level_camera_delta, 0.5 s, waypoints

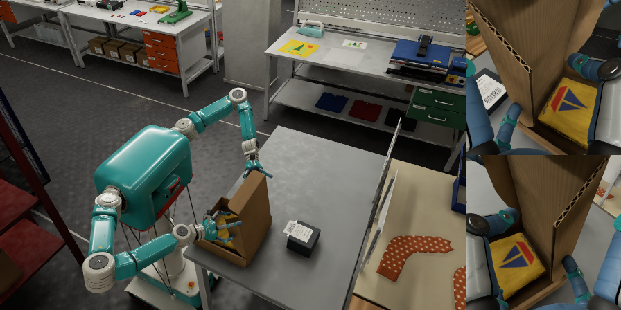R -39 1083 812, 84 30 45, 20 61 -77, 70, tips 0 -42 123, 96 0 108, 0 41 123, -93 0 112. L 72 1085 1014, 7 30 -95, -74 -62 -25, 76, tips 0 42 123, 96 0 108, 0 -47 123, -96 0 108. Base. Camera 2131, -2 66 75, 100 3 0

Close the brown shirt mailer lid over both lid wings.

R489506501502477477482t500499500i500500500m500491500r497500497 L494505508478523490480t500500500i499500501m500516499r500500500 B500500500
